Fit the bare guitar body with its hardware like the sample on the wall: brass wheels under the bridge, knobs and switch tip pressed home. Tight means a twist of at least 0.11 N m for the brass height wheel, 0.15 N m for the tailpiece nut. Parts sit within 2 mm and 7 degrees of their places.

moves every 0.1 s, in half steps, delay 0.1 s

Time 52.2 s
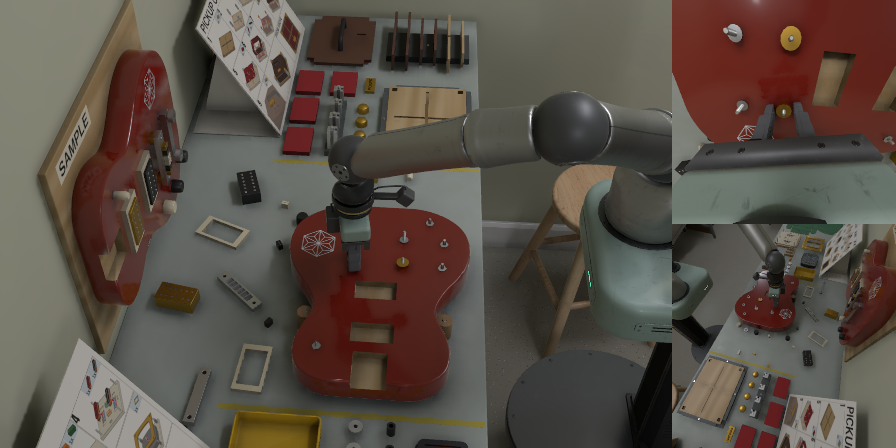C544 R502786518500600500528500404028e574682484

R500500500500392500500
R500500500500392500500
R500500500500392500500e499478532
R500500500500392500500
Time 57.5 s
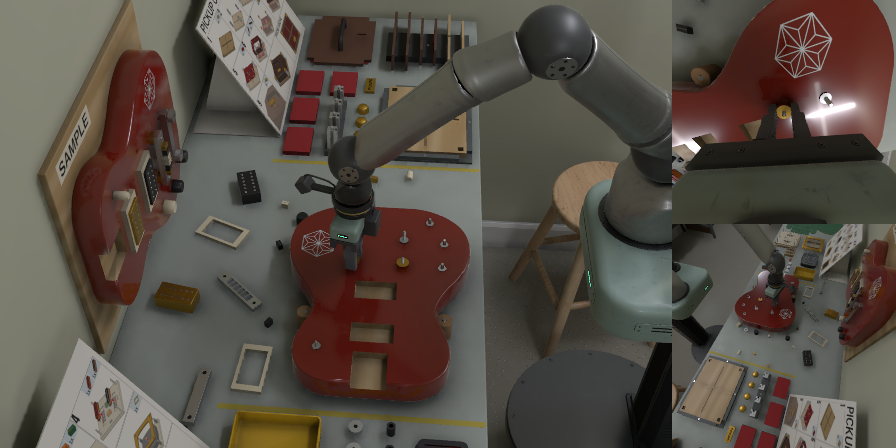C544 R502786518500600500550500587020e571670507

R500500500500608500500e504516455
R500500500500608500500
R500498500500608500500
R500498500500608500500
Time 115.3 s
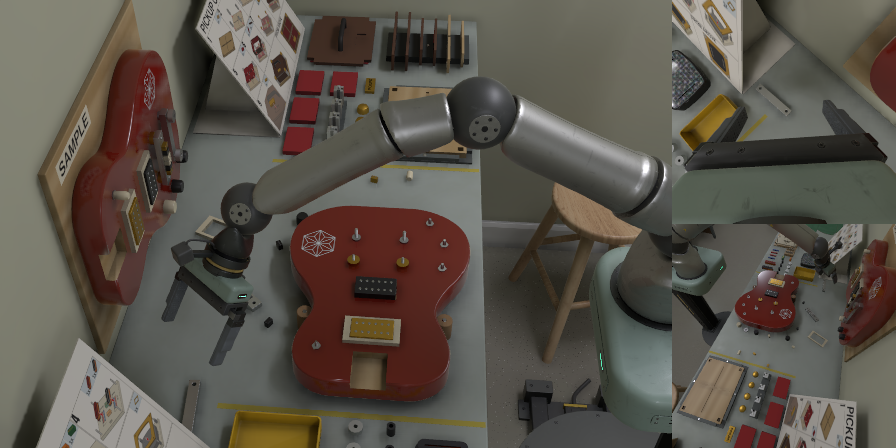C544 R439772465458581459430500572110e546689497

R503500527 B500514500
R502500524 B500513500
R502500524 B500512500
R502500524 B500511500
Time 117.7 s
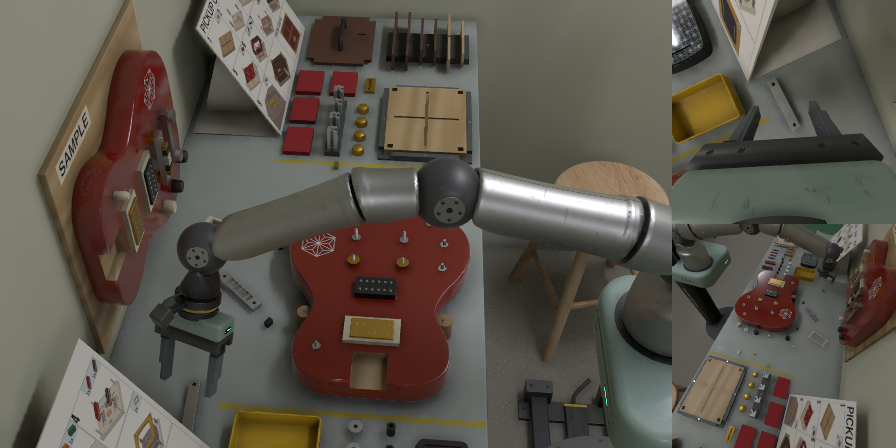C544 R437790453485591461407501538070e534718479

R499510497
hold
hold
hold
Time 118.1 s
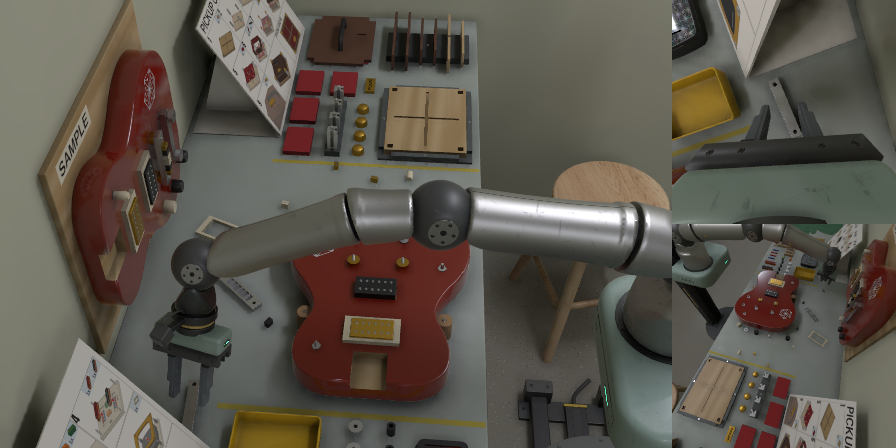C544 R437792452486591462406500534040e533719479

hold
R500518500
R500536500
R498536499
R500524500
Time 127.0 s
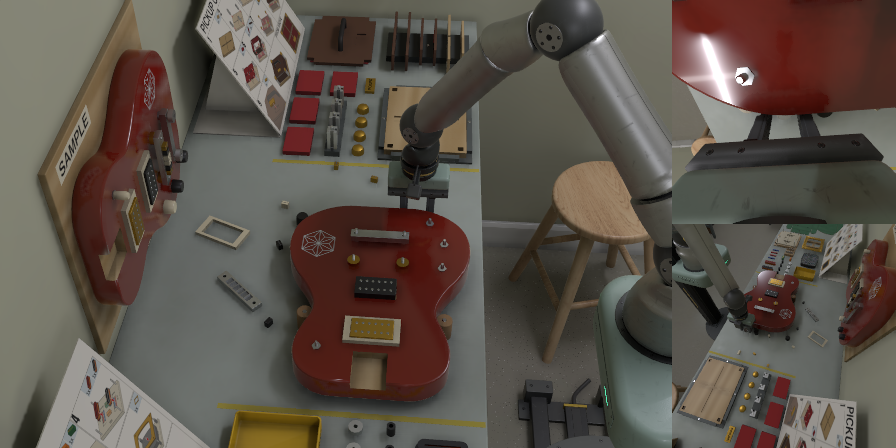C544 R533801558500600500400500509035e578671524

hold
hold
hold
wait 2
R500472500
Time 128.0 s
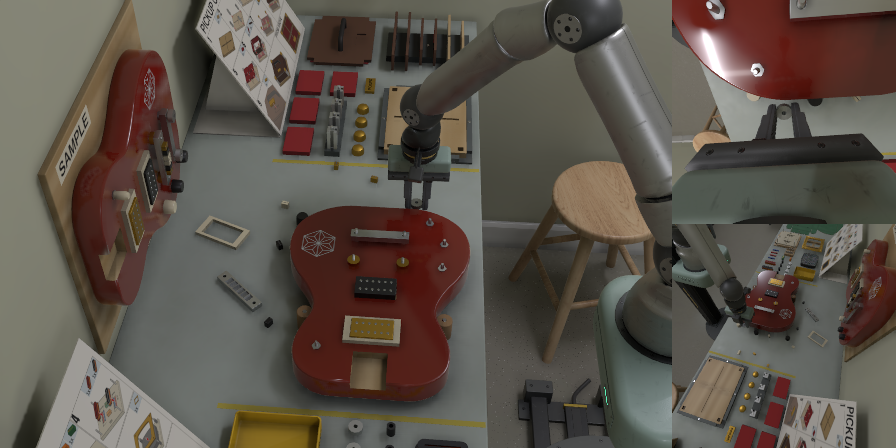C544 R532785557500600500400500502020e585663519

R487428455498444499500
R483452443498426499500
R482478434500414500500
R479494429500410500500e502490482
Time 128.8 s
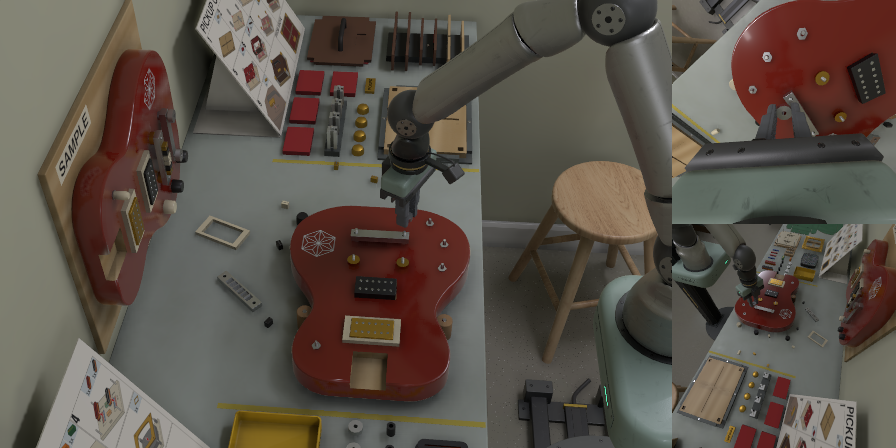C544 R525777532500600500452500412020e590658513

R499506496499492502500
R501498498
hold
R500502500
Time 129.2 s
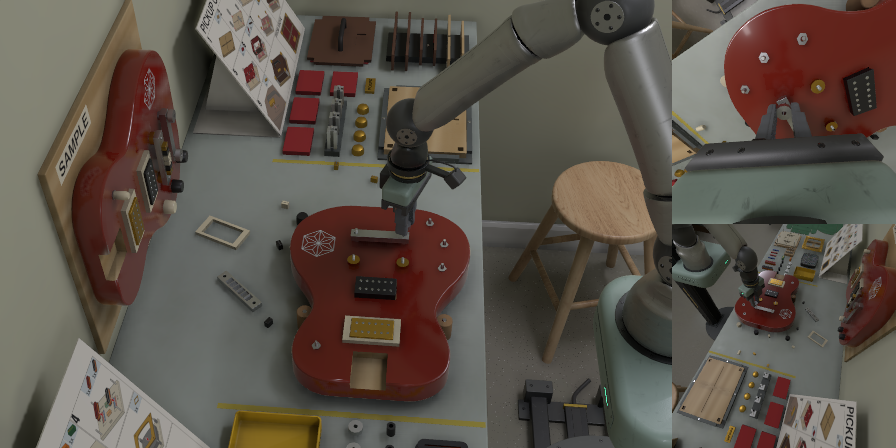C544 R525778531499600500456500410020e590658514

R500508500
R500512500e497508514
R500512500e499508519
R502510501e499508515
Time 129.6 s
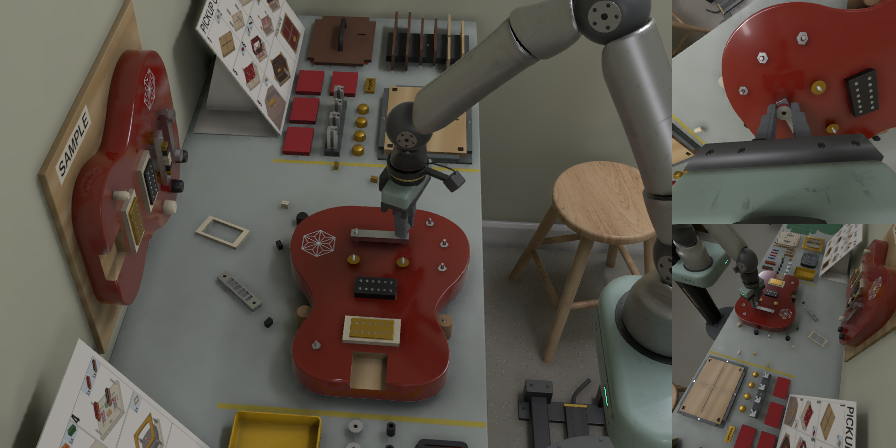C544 R525780531500600500455500410020e590659517

R500510500
R500510500
hold
hold
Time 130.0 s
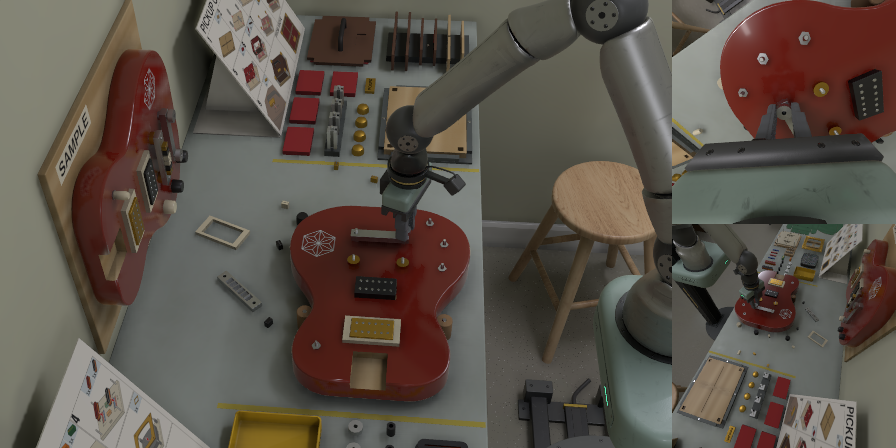C544 R525781531500600500456500410020e589660518

R498504499500546500500
R498504499500592500500
R498504499500606500500
R500504500500610500500
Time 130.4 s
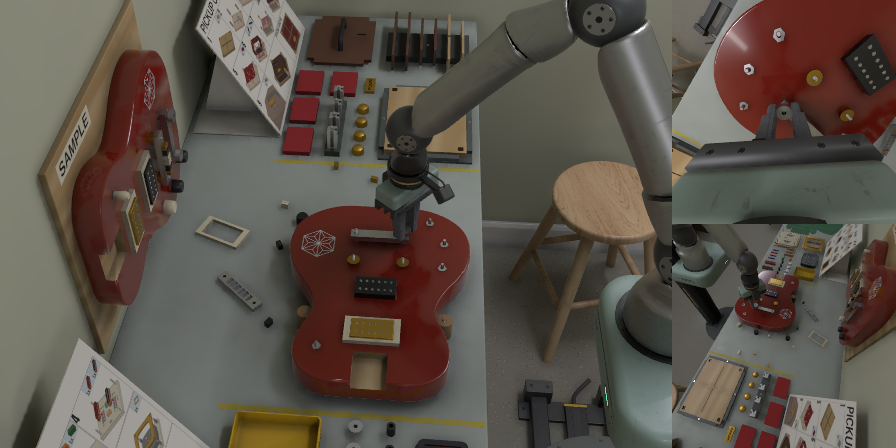C544 R525781531500600500416500446020e587659513

R500504500501610498500
R500504500501610498500
R500504500500610500500
R500502500500610500500
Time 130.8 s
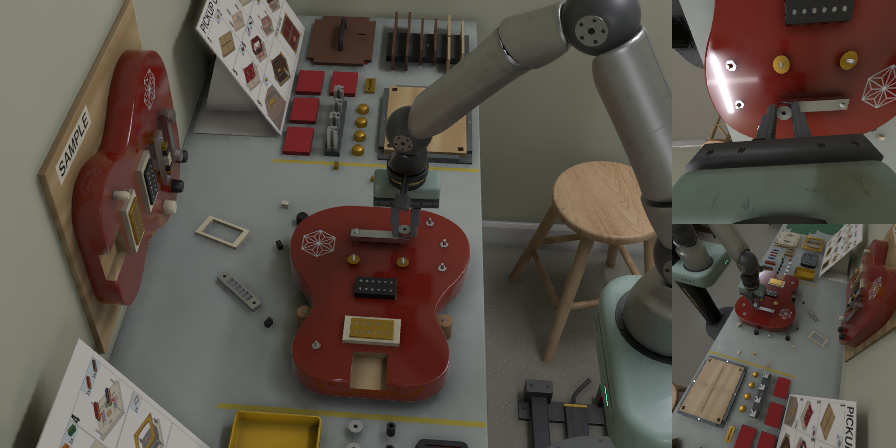C544 R525781531500600500404500527020e584658507

R502502501501610498500
R502502501501610498500
R502502501500610500500
R503502499500610500500
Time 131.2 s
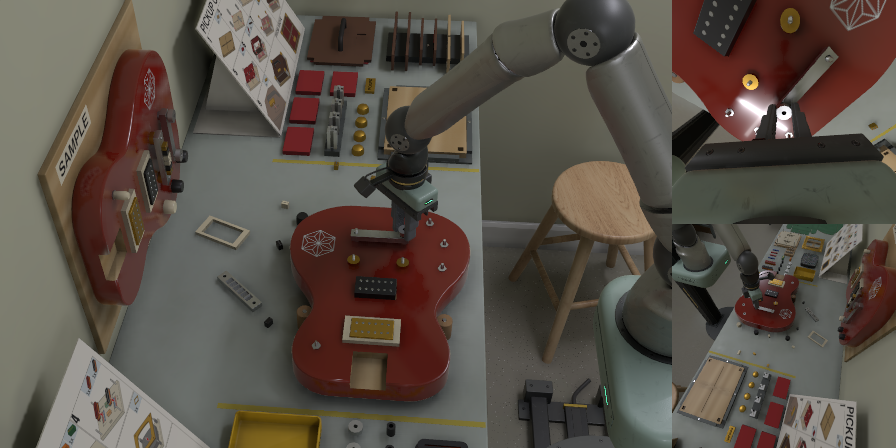C544 R525781531499600500456500590020e580658501

R503502499501608498500
R503502499499608497500
R503502499498610499500
R503502499500610500500
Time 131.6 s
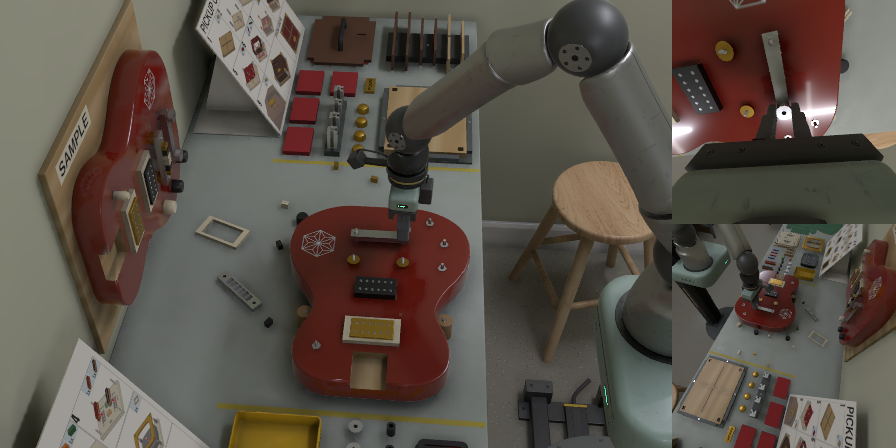C544 R525781532499600500537500593020e577658495

R503502497501608498500
R503502497498608499500
R501502496498608499500
R501502496499608497500
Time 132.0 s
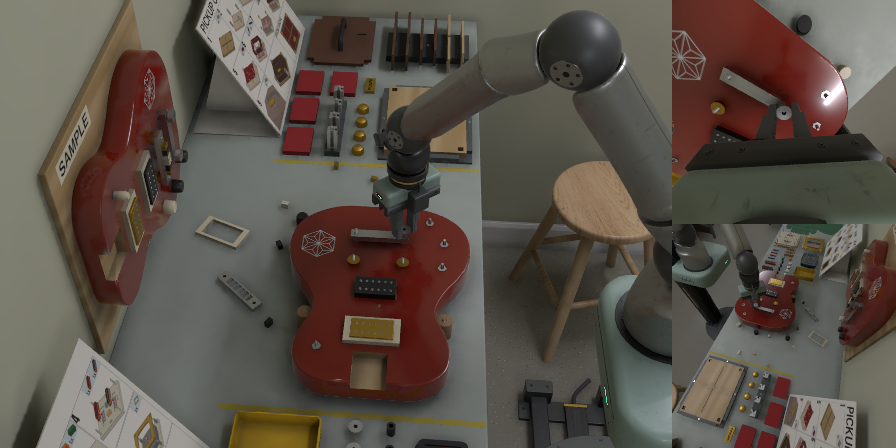C544 R525782532500600500594500535020e573659488

R501502496500610500500
R501502496500610500500
R501502496498608499500
R499502496498608499500e474518461
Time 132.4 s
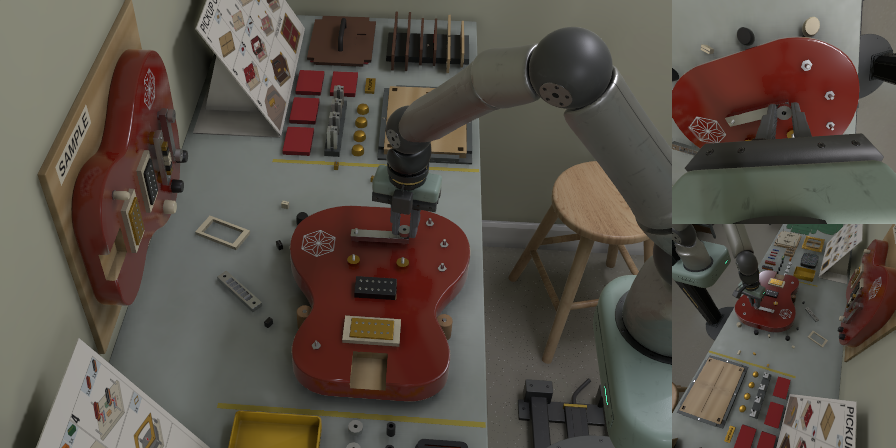C544 R525782532500600500589500454020e569661482

R499500496500608500500
R499500497500608500500
R499500497498610499500
R499500497500608500500
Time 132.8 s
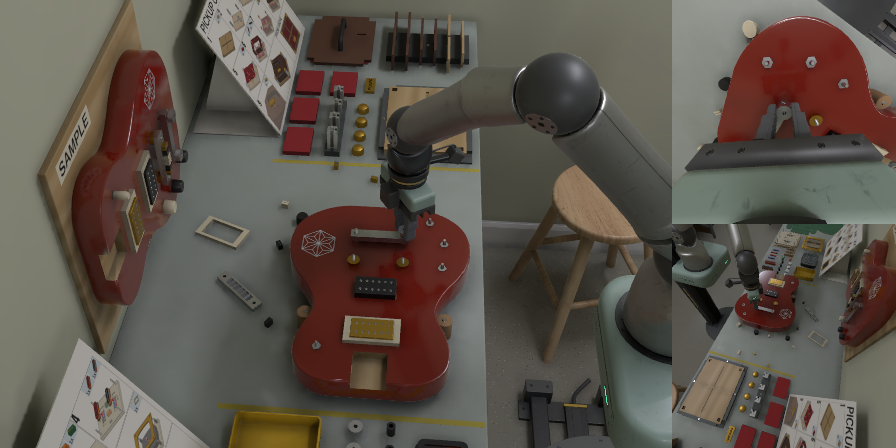C544 R526782532500600500525500403020e564665473

R499500497500608500500
R499500497500608500500
R498500499500608500500
R498500499500600500500
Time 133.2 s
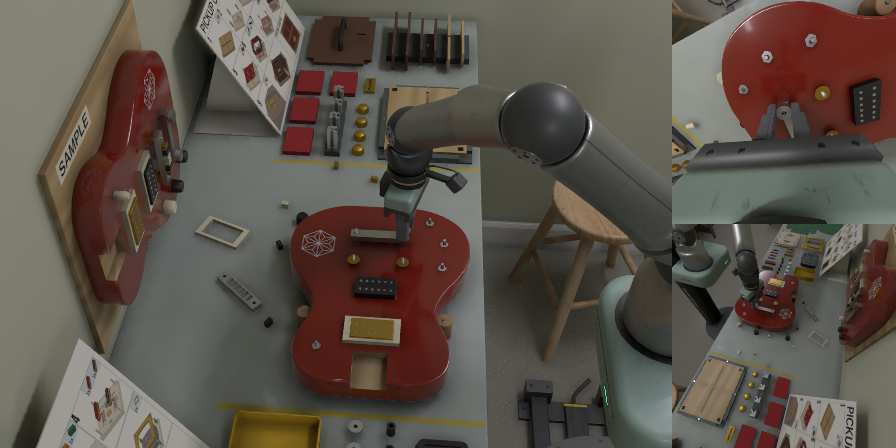C544 R526782531500600500445500417020e559671465

R498500499500562500500
hold
hold
R498500499500500500500
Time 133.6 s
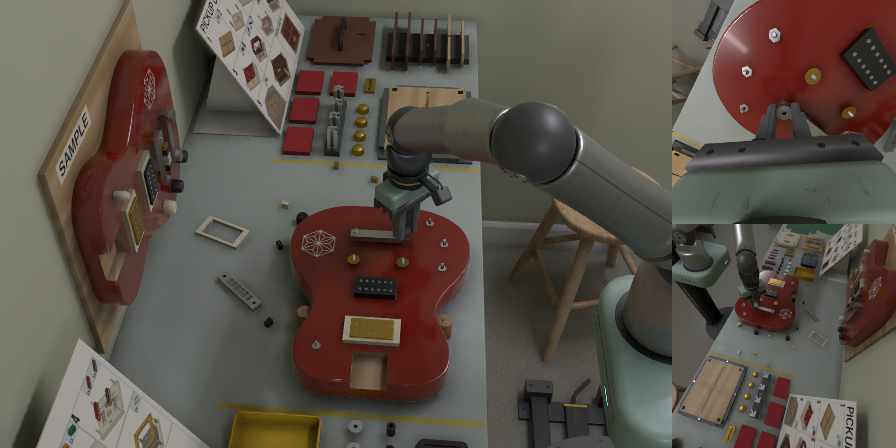C544 R526782531500600500424500435020e557673463

hold
hold
R498500499500498500510
R498500499500498500508
hold
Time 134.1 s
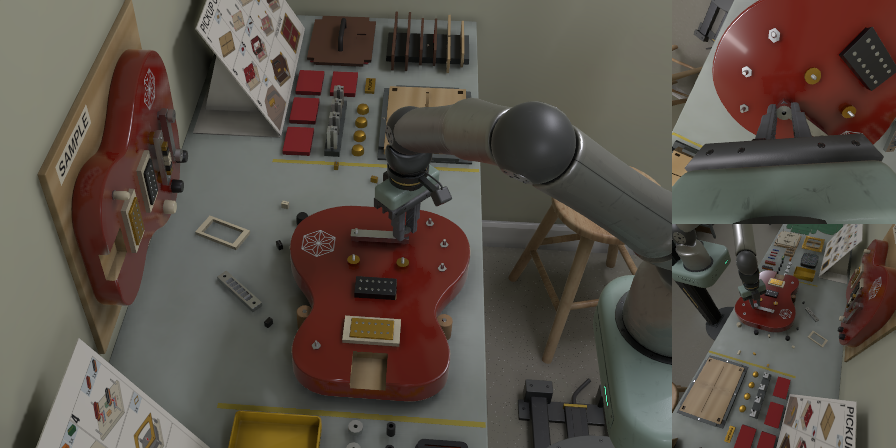C544 R525782531500600500424500435030e557673462

hold
R502500501500492500500
R502500501500454500500
R500500500500414500500
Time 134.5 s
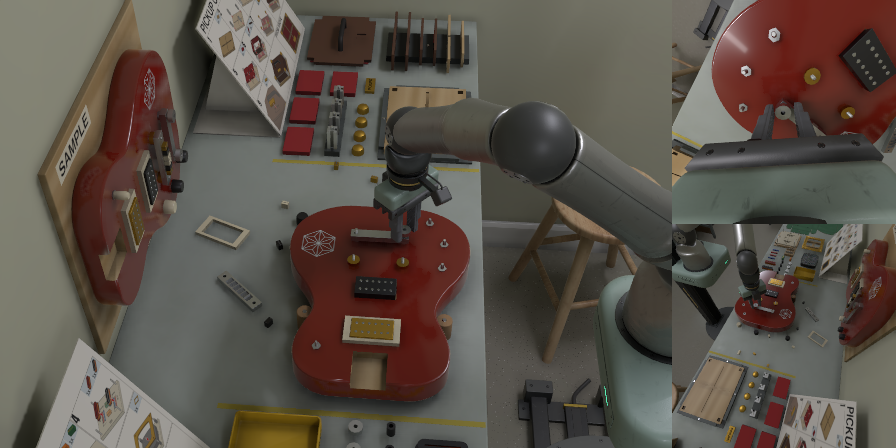C544 R525782531500600500429500429028e558672464

R500500500500396500500
R500500500500392500500
R500500500500392500500
R500500500498392499500
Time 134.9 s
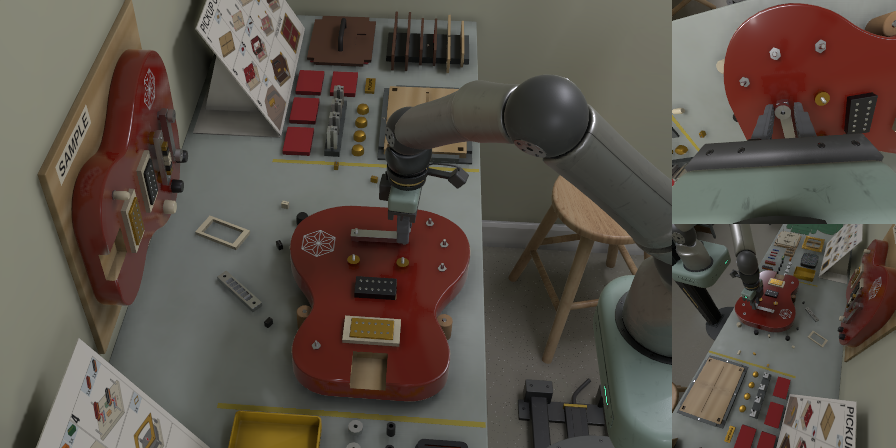C544 R525782531500600500501500400028e563666472

R500500500498392499500
R499500502500392500500
R502500501500392500500
R500500500500392500500
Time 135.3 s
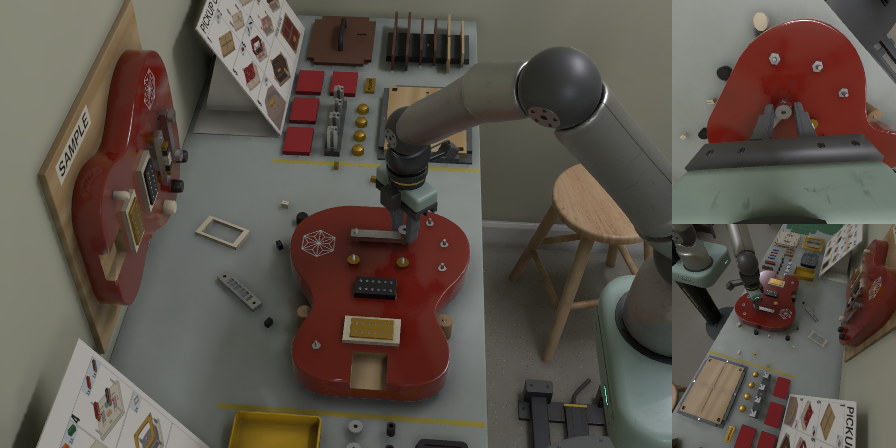C544 R525782531500600500575500434028e568662480

R500500500499392502500
R500500500498392499500
R502500501498392499500
R500500500500392500500
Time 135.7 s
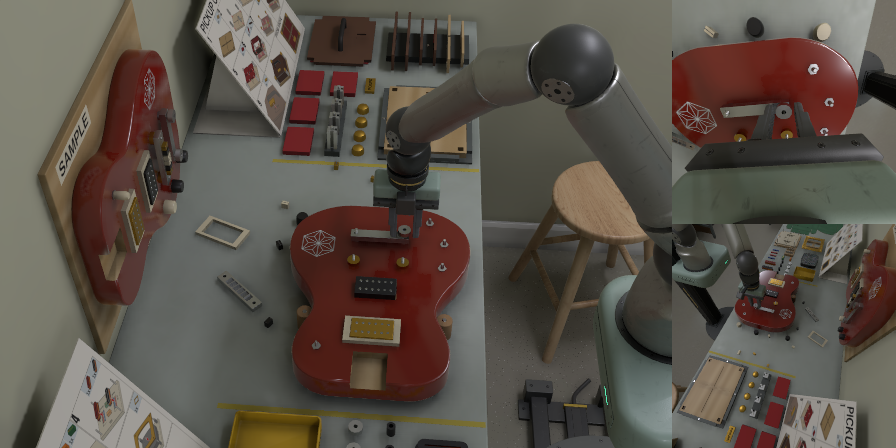C544 R525782531500600500599500511028e572660487

R500500500500394500500
R501500498500392500500
R500500500499392502500
R500500500497392501500
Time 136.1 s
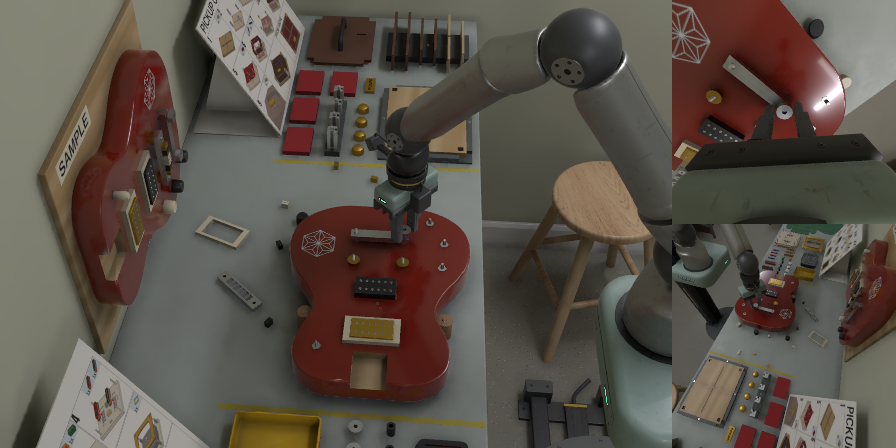C544 R525782531500600500558500581028e576658494

R500500500500392500500
R500500500500392500500e512498519
R500500500500392500500
R500500500500394500500
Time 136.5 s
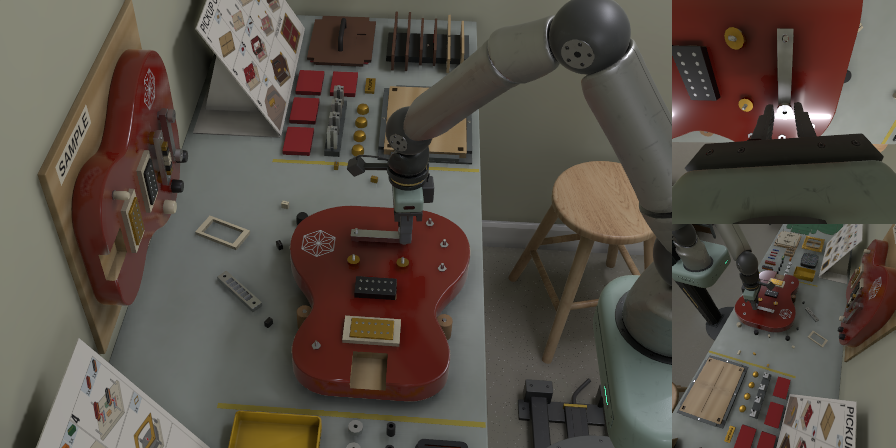C544 R525782531500600500479500598028e579658499

R500500500500392500500
R500500500500392500500
R500500500500392500500
R500500500500392500500
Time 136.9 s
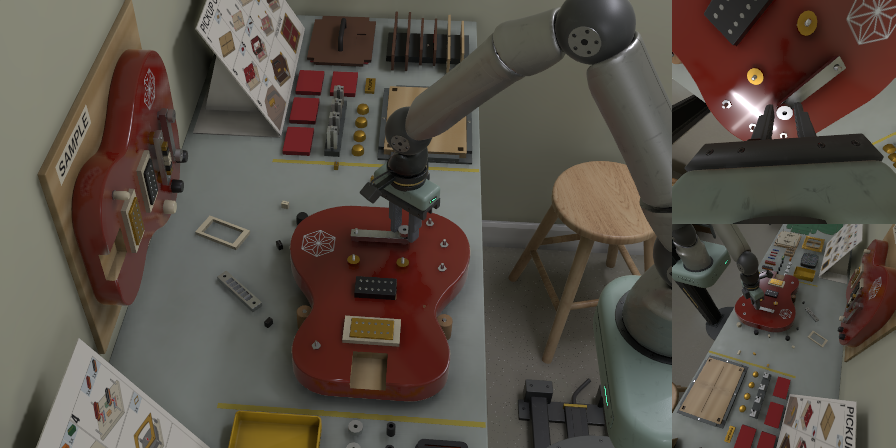C544 R525782531500600500413500550028e583658506

R500500500498392499500
R500500500498392499500
R500500500499394502500
R500502500499394502500
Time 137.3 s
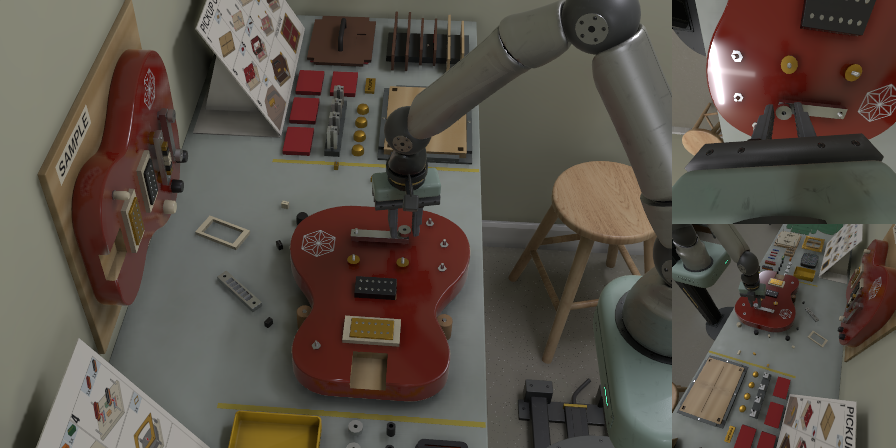C544 R525782531500600500405500469028e586659512

R502502501500392500500
R500500500500400500500
R498500499500438500500
R499502502
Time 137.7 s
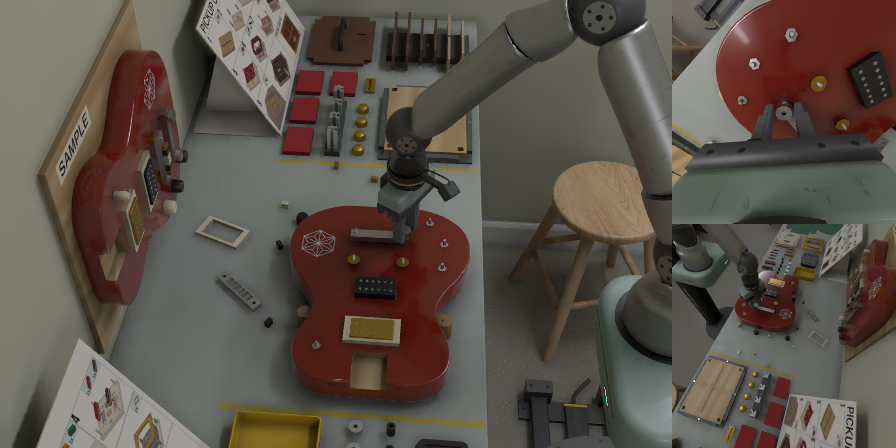C544 R525782531500600500452500412028e589661518

R500502500500498500500
hold
R500500500500500500472
hold
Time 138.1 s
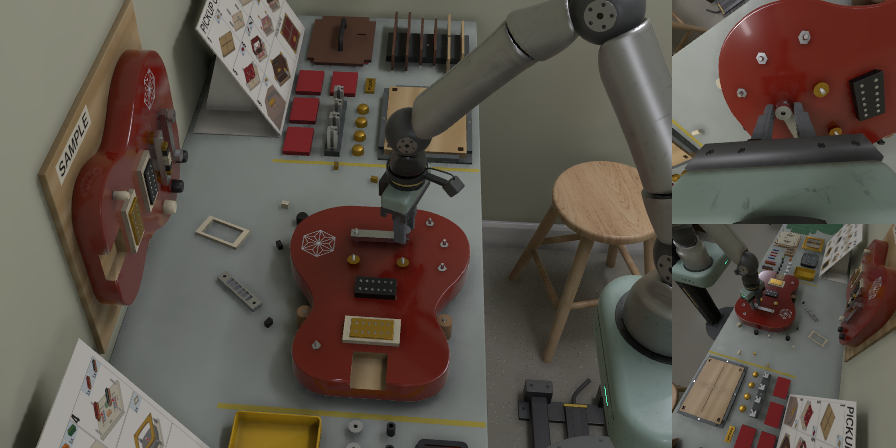C544 R525782531500600500456500410028e589661518

hold
hold
R498500499498508499500
R498500499500546500500
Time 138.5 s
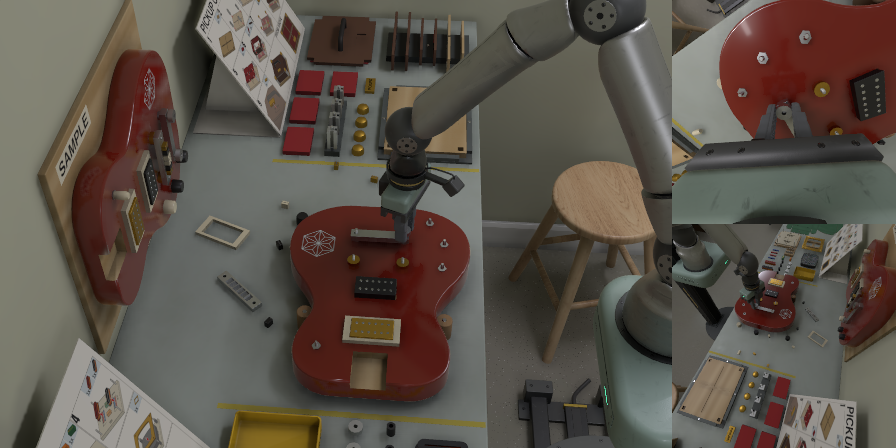C544 R525782531500600500454500411022e589661518

R498500499500588500500
R498500499500606500500
R498500499502608501500
R498500499502608501500
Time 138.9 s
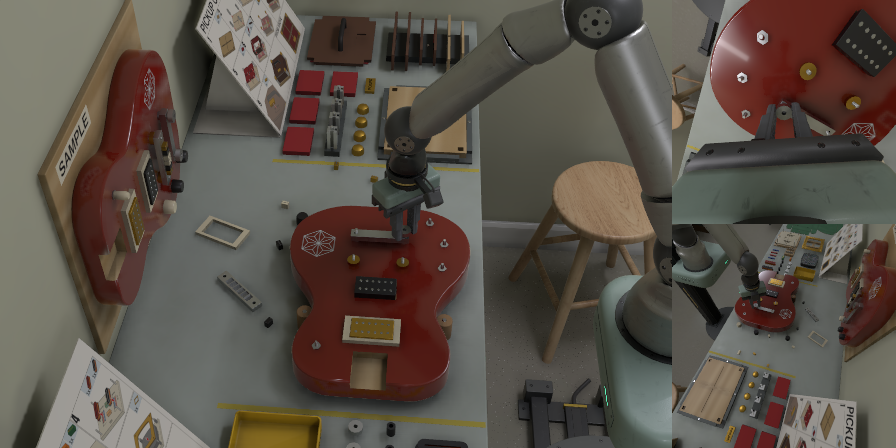C544 R525782531500600500406500466022e586659512

R498500499500608500500
R498500499500608500500
R498500499500608500500
R498500499500610500500
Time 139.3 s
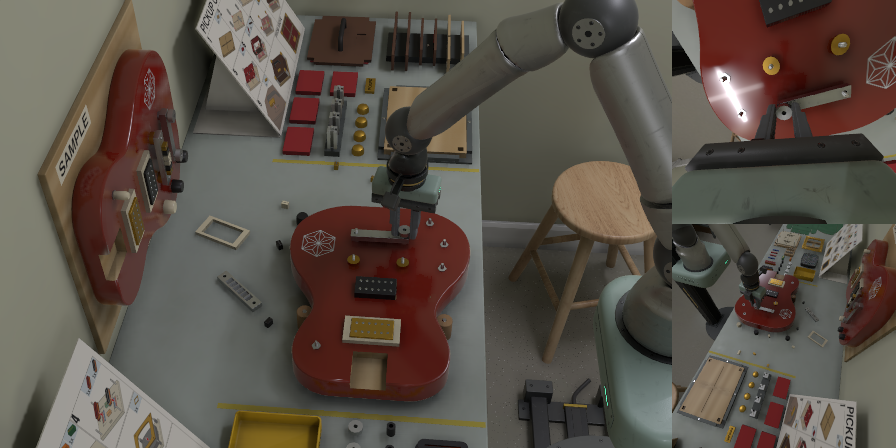C544 R525782531500600500412500547022e583658506

R498500499501608498500
R498500499501608498500
R498500499500608500500
R498500499500608500500e481500465
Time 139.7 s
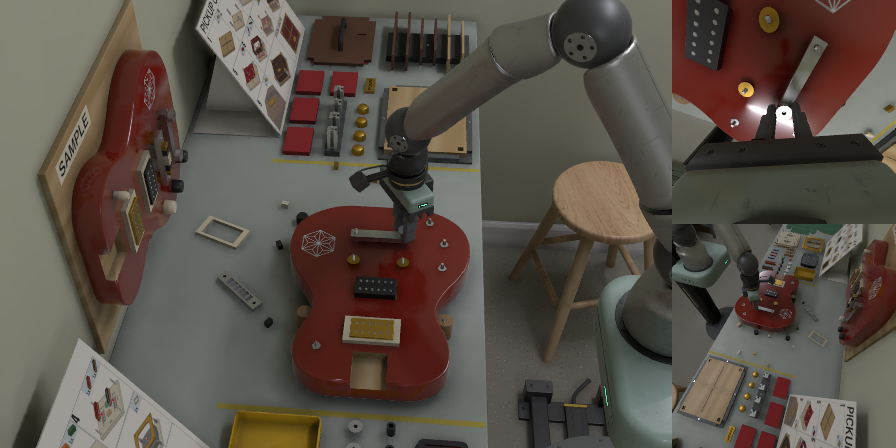C544 R525782531500600500476500597022e579658500

R498500499500608500500
R498500499500608500500
R498500499500608500500
R498500499500608500500
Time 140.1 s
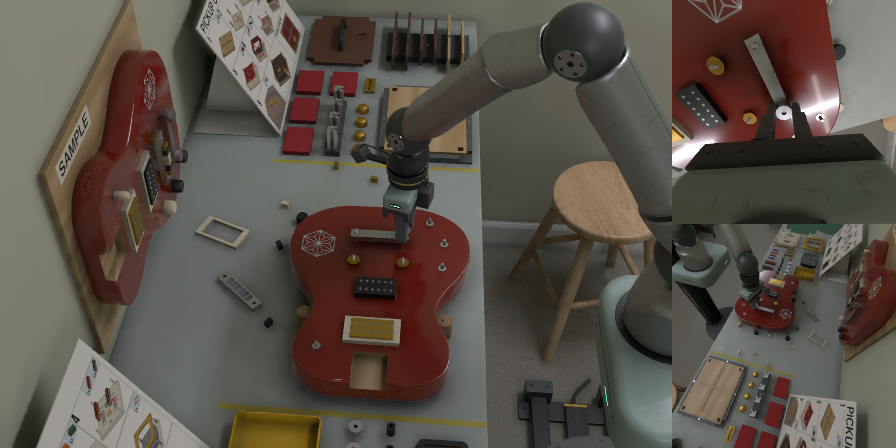C544 R525782531500600500556500583022e575659493

R498500499500608500500
R498500499501608498500
R498500499501608498500
R498498499500608500500
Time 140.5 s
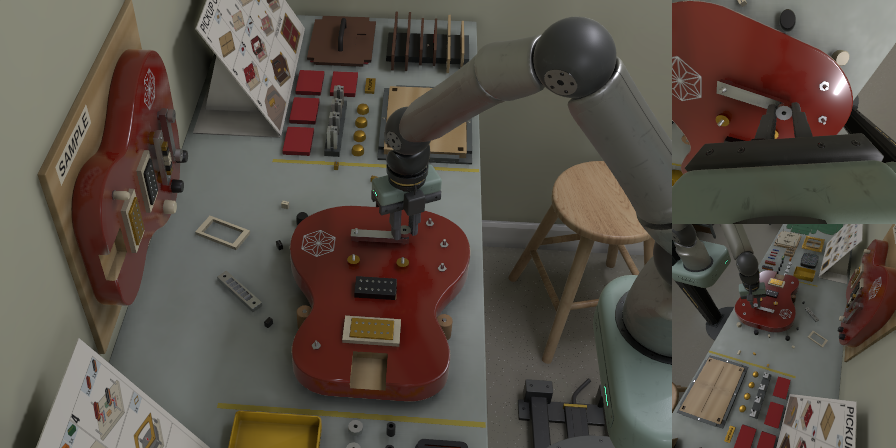C544 R525782531500600500599500514022e571660486

R498498499500608500500
R498498499501608498500
R498498499501606498500
R498498499500608500500
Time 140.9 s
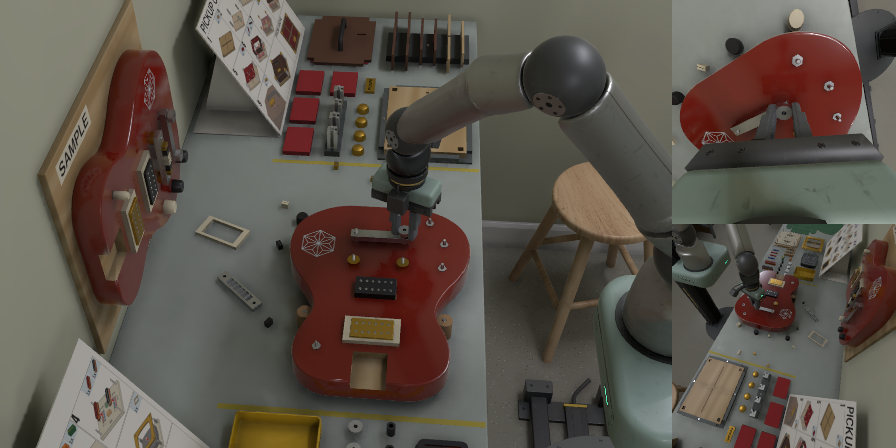C544 R525782531500600500577500436022e567663479

R498498499500608500500
R498498499500608500500
R498498499500608500500
R498498499501608498500
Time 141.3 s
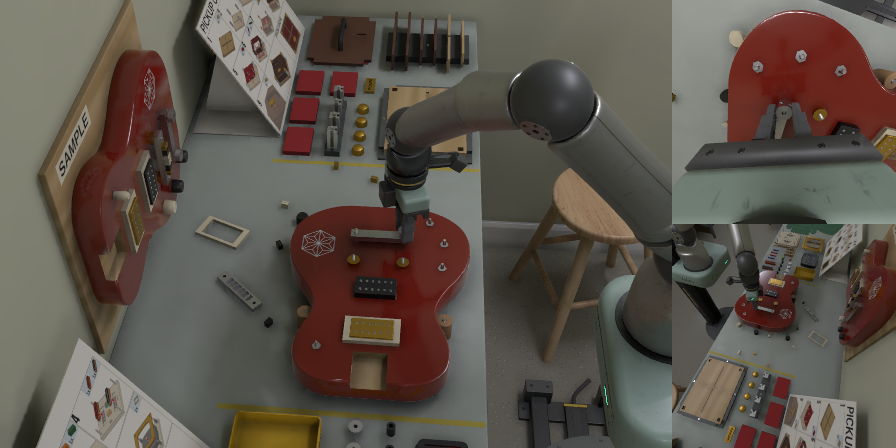C544 R525782531500600499504499400022e562667472

R498498499501608498500e473530456
R498498499502608501500
R498498499502600501500
R498498499500562500500
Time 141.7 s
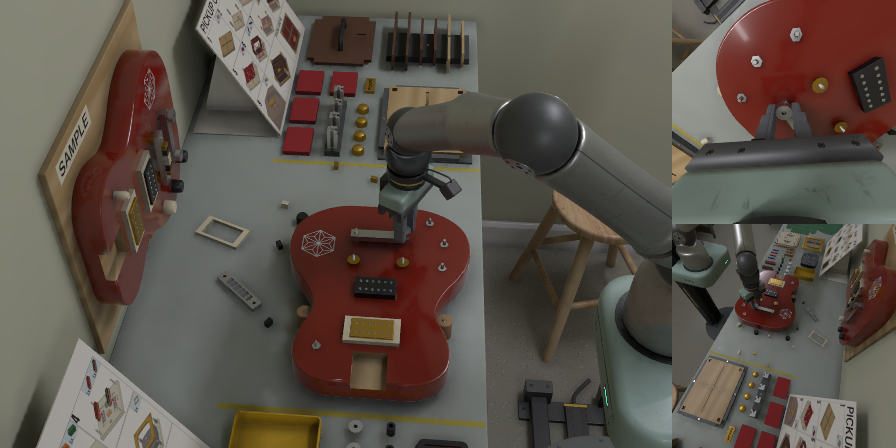C544 R525782531500600500431500428022e557673463

R498498499500520500500
hold
R498498499500500500500
hold
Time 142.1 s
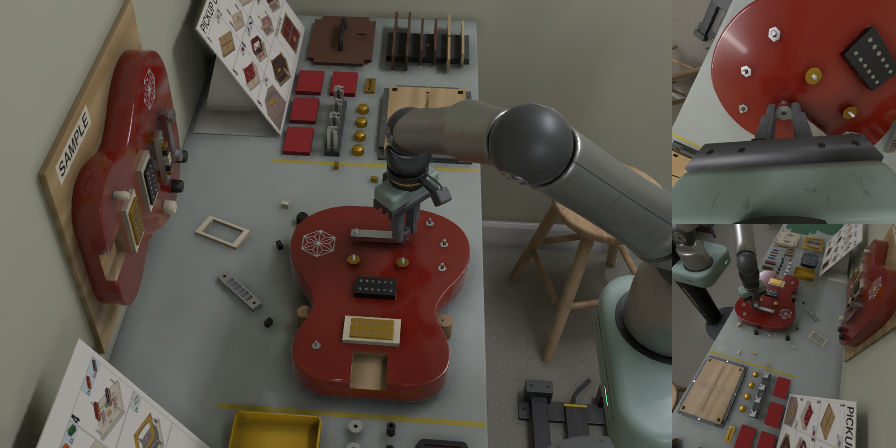C544 R525782531500600500424500435022e557674463

R498498499500498500510
R498498499500498500507
hold
hold
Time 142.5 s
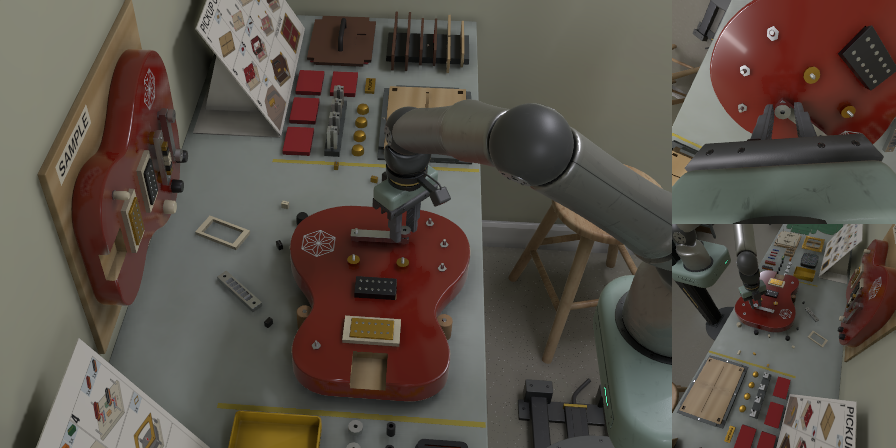C544 R525782531500600500424500435029e557674462

R502500501500492500500
R502500501500454500500
R500500500500412500500
R500500500500394500500
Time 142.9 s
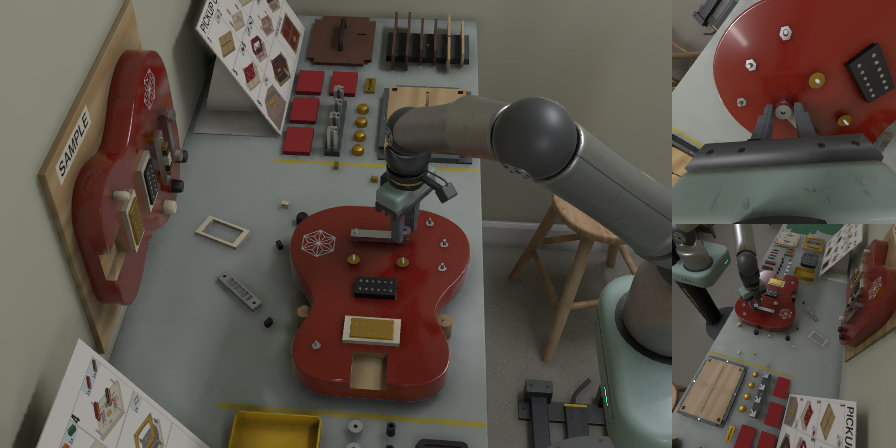C544 R525782531500600500451500413029e559671466

R500500500500392500500
R500500500500392500500
R500500500500392500500
R500500500500392500500
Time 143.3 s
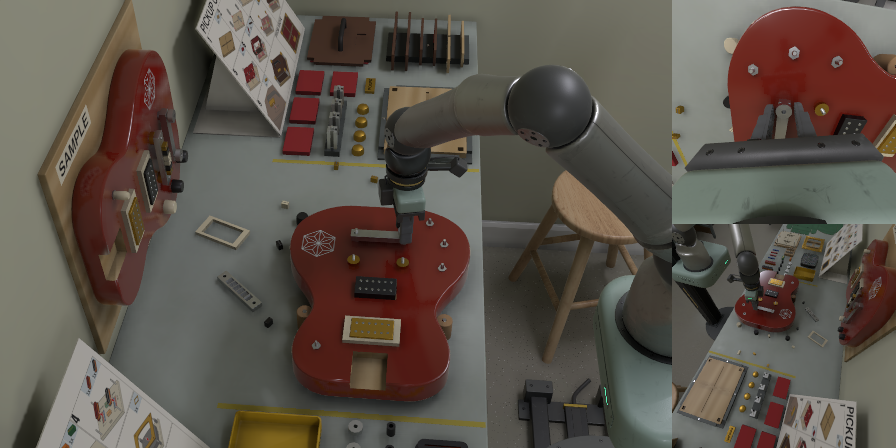C544 R525782531500600500532500405029e564665474

R500500500500394500500
R500500500498394499500
R502500501498392499500
R502500501500392500500
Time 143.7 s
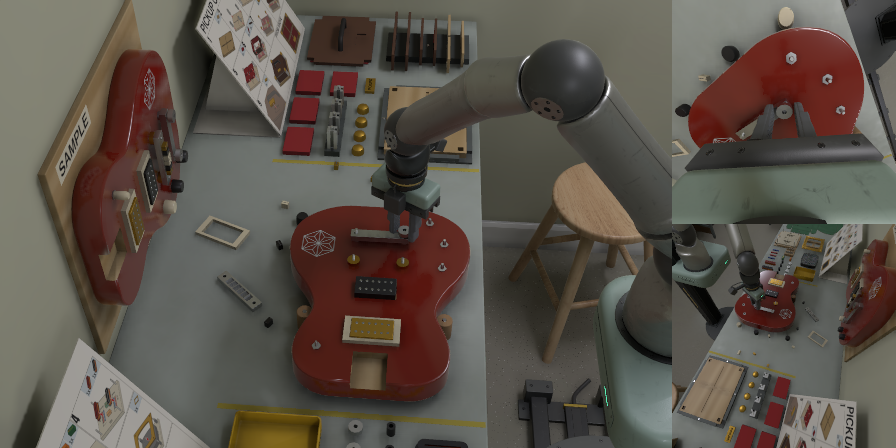C544 R525782531500600500592500460029e569662482

R501500498500392500500
R498500499500392500500
R499500502499392502500
R502500501498392499500
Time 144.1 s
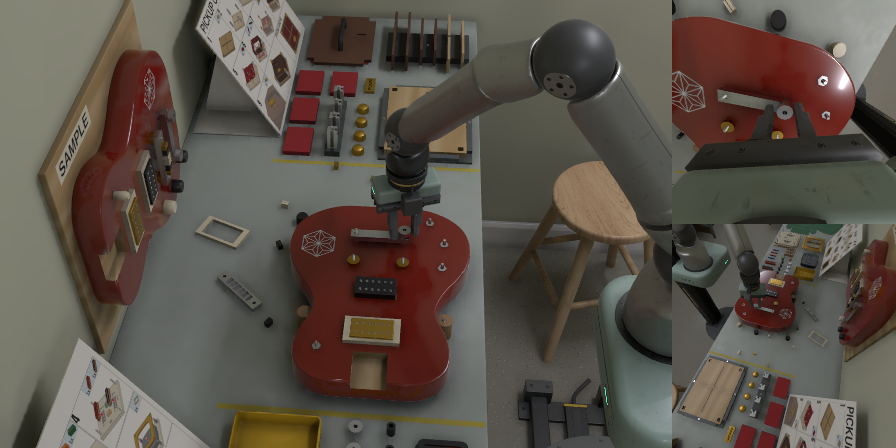C544 R525782531500600500591500541029e573660489

R501500498498392499500
R498500499500394500500
R502500501500394500500
R502500501500392500500e513496522
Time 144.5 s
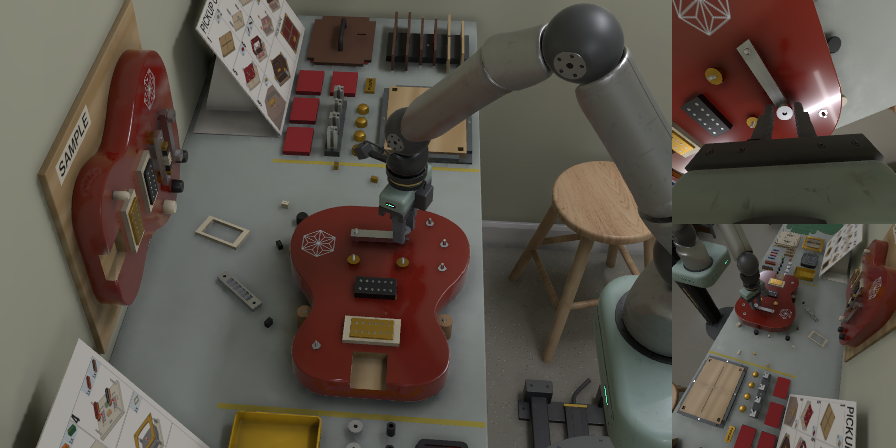C544 R525782531500600500531500595029e577659495

R500500500500392500500
R498500499500392500500
R500500500498392499500
R500500500498392499500
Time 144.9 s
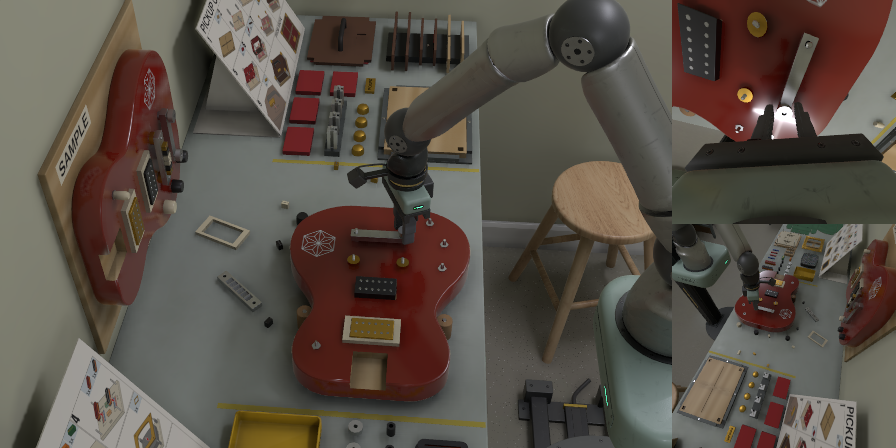C544 R525782531500600500450500586029e580658501

R500500500499392502500
R500500500499392502500
R500500500500392500500
R500500500500392500500
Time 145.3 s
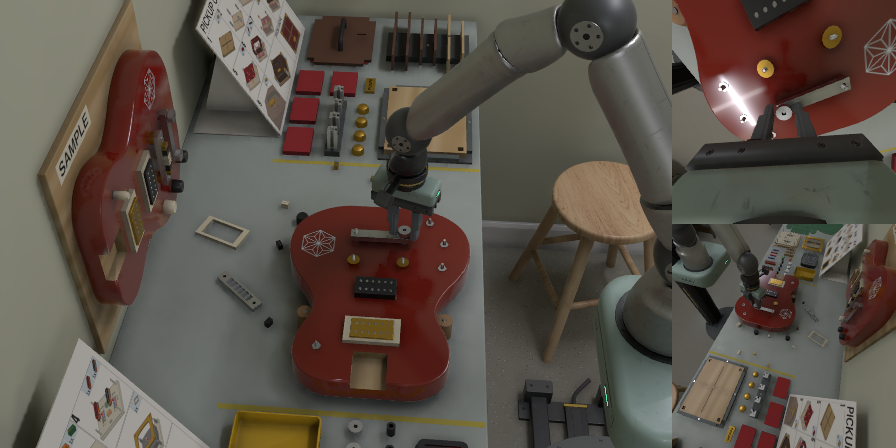C544 R525782531500600500402500520029e583659508

R500500500500394500500
R502500501500394500500
R500500500498392499500
R500500500498392499500
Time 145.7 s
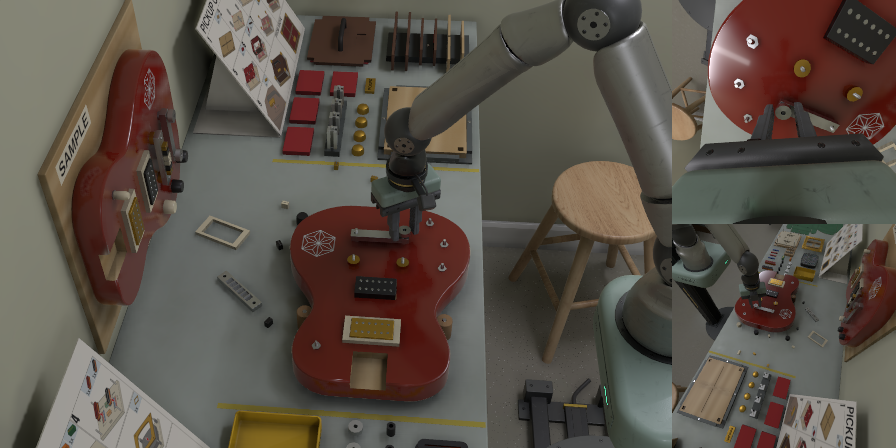C544 R525782531500600500419500442029e587660514

R500500500499400502500
R500500500499438502500
hold
R500500500500498500500
